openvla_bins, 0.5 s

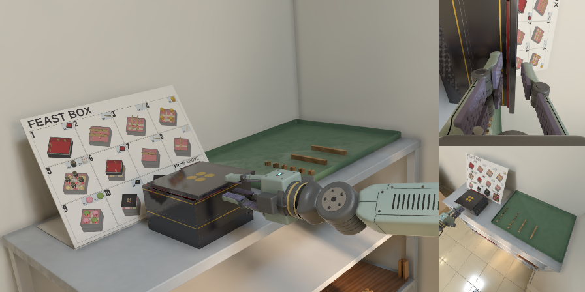R 30 81 960, -69 -8 72, -14 -96 -24, 23. Base. Camera 458, -10 -96 -28

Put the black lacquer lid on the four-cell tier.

121 120 133 128 127 128 48 128 128 128
